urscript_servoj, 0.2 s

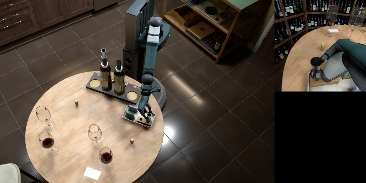R joints 71 44 82 3 53, 336 -697 92, 58 -21 -79, -35 -94 0, 8, tips 15 29 124, 16 59 126, 7 45 63. Torso joints 677. Base. Camera 569 -1448 1451, -23 53 -81, 89 45 4
servoj([1.2419, 0.7757, 1.4246, 0.0518, 0.9165])
rq_move(234)
set_thumb([0.015, 0.029, 0.124])
set_index([0.016, 0.059, 0.126])
set_middle([0.007, 0.045, 0.063])
set_torso([0.677])
set_base([0.000, 0.000, 0.0000])

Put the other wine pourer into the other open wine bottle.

servoj([1.2436, 0.7287, 1.4182, 0.1057, 0.9154])
rq_move(255)
set_thumb([0.017, 0.046, 0.119])
set_index([0.018, 0.043, 0.120])
set_base([0.000, 0.000, -0.0001])
